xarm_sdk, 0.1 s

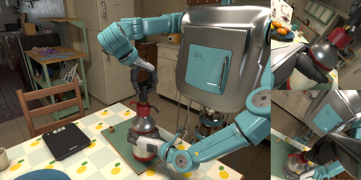R 448 -33 320, -1 1 -100, -99 17 1, 21, tips 15 28 124, 24 65 125, 6 64 124. L 446 -40 133, -48 -86 -17, -87 49 0, 88, tips 15 6 124, 21 -98 125, 4 -97 126. Base. Camera 814 421 594, -53 -73 -42, -80 59 -2
right.set_servo_cartesian([448.4, -33.2, 320.4, 179.6, 0.4, -99.9])
right.set_gripper_position(189)
right.move_thumb(15.3, 28.3, 123.7)
right.move_index(24.4, 65.3, 124.9)
right.move_middle(6.4, 64.0, 124.2)
left.set_servo_cartesian([446.1, -40.4, 132.9, 179.7, -80.1, -118.8])
left.set_gripper_position(782)
left.move_thumb(15.3, 6.1, 123.5)
left.move_index(21.3, -98.0, 125.2)
left.move_middle(4.0, -96.5, 126.3)
base.move(0.0, 0.0, 0.0)

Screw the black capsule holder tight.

right.set_servo_cartesian([448.3, -33.4, 320.5, 179.6, 0.4, -107.9])
right.set_gripper_position(57)
right.move_thumb(18.8, 57.8, 112.2)
right.move_index(21.4, 49.8, 119.9)
right.move_middle(5.4, 50.0, 118.7)
left.set_servo_cartesian([446.6, -40.2, 132.7, 179.4, -80.0, -118.4])
left.set_gripper_position(651)
left.move_thumb(16.7, -28.4, 124.5)
left.move_index(20.8, -71.0, 127.1)
left.move_middle(3.6, -82.0, 125.4)
base.move(-0.2, 0.1, 0.0)
